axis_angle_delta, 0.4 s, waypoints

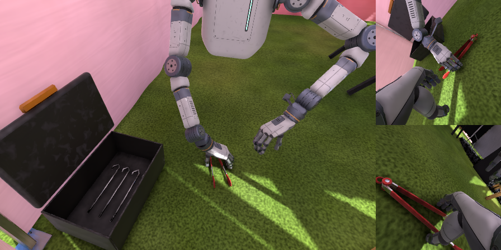R 309 32 14, 6 4 -100, -40 92 1, 73, tips 15 2 124, 21 90 125, 4 91 125, -12 92 122, -27 93 107. L 298 208 158, 25 8 -97, -35 94 -1, 57, tips 15 -10 124, 21 -83 125, 4 -83 126, -12 -83 122, -28 -85 109. Camera 905 53 760, -72 -19 -67, -26 96 1

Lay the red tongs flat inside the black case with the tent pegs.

right position: 0.0 -0.2 0.5; rotation: -0.82 -0.50 -0.28 0.3; gripper: 6.1; thumb: 0.0 0.7 0.0; index: 0.0 -0.7 0.0; middle: 0.0 -0.7 0.0; ring: 0.0 -0.6 0.0; little: 0.0 -1.2 0.2
left position: 0.0 0.0 0.0; gripper: 5.7; thumb: 0.0 0.0 0.0; index: 0.0 0.0 0.0; middle: 0.0 0.0 0.0; ring: 0.0 0.0 0.0; little: 0.0 0.0 0.0
